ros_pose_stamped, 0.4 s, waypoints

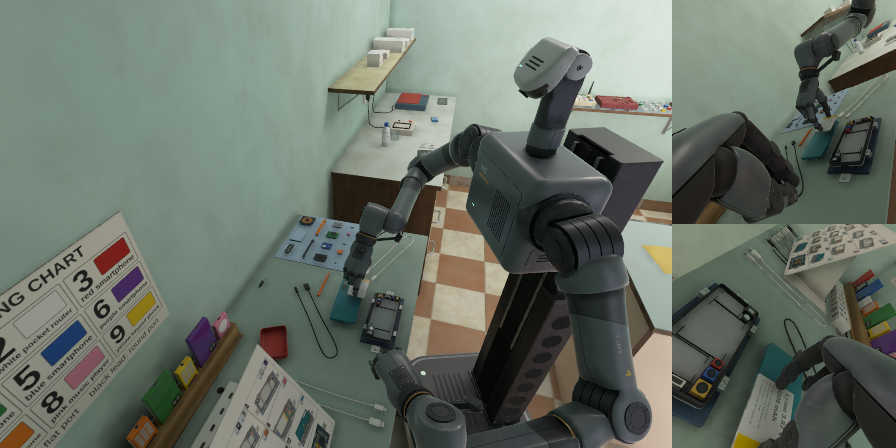R 443 -72 880, 11 -7 -99, 50 87 -1, 36, tips 17 9 124, 26 79 125, 6 45 64, -13 42 57. L 408 284 981, 8 -43 -90, -34 84 -43, 0, tips 16 -41 123, 24 -52 125, 6 -51 124, -13 -52 121. Base. Camera 530 687 1687, -3 -80 -60, -100 6 -3
right_pose: {position: {x: 0.4431, y: -0.0717, z: 0.8802}, orientation: {x: 0.258, y: 0.964, z: -0.021, w: 0.061}}
right_gripper: {position: 0.0365}
right_thumb: {thumb_x: 0.0165, thumb_y: 0.0092, thumb_z: 0.1239}
right_index: {index_x: 0.0265, index_y: 0.0793, index_z: 0.1252}
right_middle: {middle_x: 0.0056, middle_y: 0.0451, middle_z: 0.0637}
right_ring: {ring_x: -0.0135, ring_y: 0.0421, ring_z: 0.0567}
left_pose: {position: {x: 0.4082, y: 0.2835, z: 0.9808}, orientation: {x: 0.176, y: -0.959, z: 0.223, w: 0.001}}
left_gripper: {position: 0.0000}
left_thumb: {thumb_x: 0.0163, thumb_y: -0.0410, thumb_z: 0.1229}
left_index: {index_x: 0.0239, index_y: -0.0520, index_z: 0.1249}
left_middle: {middle_x: 0.0056, middle_y: -0.0505, middle_z: 0.1244}
left_ring: {ring_x: -0.0130, ring_y: -0.0516, ring_z: 0.1211}
base: {forward: 0.0000, left: 0.0000, turn_left: 0.000}

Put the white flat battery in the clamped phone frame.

right_pose: {position: {x: 0.3935, y: 0.0097, z: 0.8802}, orientation: {x: 0.259, y: 0.963, z: -0.026, w: 0.065}}
right_gripper: {position: 0.0212}
right_thumb: {thumb_x: 0.0181, thumb_y: 0.0244, thumb_z: 0.1227}
right_index: {index_x: 0.0256, index_y: 0.0640, index_z: 0.1229}
right_ring: {ring_x: -0.0132, ring_y: 0.0413, ring_z: 0.0571}
left_gripper: {position: 0.0002}
left_thumb: {thumb_x: 0.0164, thumb_y: -0.0440, thumb_z: 0.1224}
left_index: {index_x: 0.0239, index_y: -0.0500, index_z: 0.1240}
left_middle: {middle_x: 0.0056, middle_y: -0.0498, middle_z: 0.1241}
left_ring: {ring_x: -0.0135, ring_y: -0.0518, ring_z: 0.1211}
base: {forward: -0.0001, left: 0.0000, turn_left: 0.000}
